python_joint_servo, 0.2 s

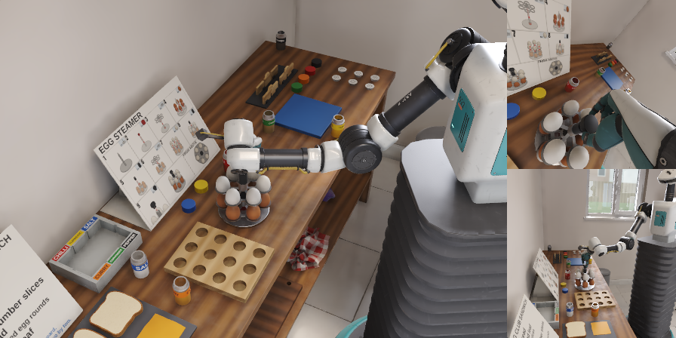R joints 37 -4 58 -40 -102 97, 528 -306 187, 0 0 -100, -19 -98 0, 19, tips 13 23 124, 15 69 125, 6 45 62, -10 43 56, -22 41 51. Torso joints 445. Base. Camera 540 918 1268, -3 -74 -67, -100 5 -1
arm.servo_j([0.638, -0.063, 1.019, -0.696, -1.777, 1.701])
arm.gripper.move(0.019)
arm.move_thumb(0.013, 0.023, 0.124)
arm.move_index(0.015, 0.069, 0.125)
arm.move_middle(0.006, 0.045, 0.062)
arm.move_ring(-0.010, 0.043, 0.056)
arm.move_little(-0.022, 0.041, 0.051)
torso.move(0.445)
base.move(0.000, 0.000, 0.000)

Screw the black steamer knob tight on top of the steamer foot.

arm.servo_j([0.651, -0.060, 0.994, -0.688, -1.790, 1.735])
arm.gripper.move(0.005)
arm.move_thumb(0.015, 0.028, 0.123)
arm.move_index(0.016, 0.065, 0.124)
arm.move_ring(-0.010, 0.044, 0.055)
arm.move_little(-0.021, 0.041, 0.051)
